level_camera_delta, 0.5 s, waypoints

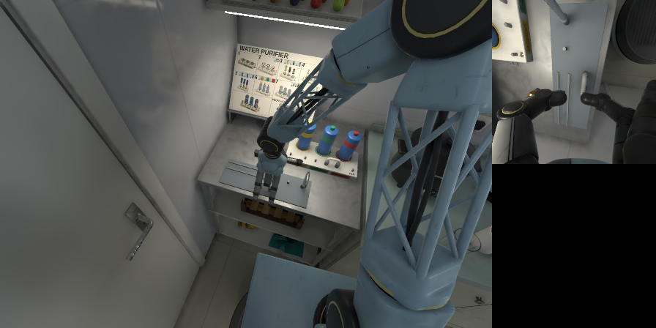R 103 749 502, 8 98 18, -31 19 -93, 22, tips 0 -24 158, 30 125 157, 0 21 160, -30 123 158. Base. Camera 1674, 0 81 59, 100 0 0

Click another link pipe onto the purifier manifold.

R480543492500500500499t500500500i500499500m500500500r500502499 B500500500
